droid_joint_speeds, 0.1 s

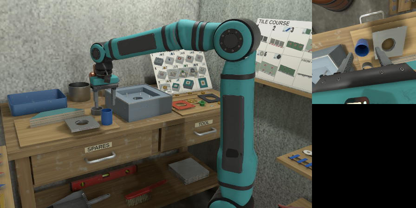R joints -26 1 104 0 75 26, 600 257 108, 0 0 -100, 0 100 0, 66. Camera -466 682 517, 79 -51 -34, -53 -85 3

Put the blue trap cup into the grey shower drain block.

[0.02, 0.02, 0.04, 0.00, -0.06, -0.02, 0.40]
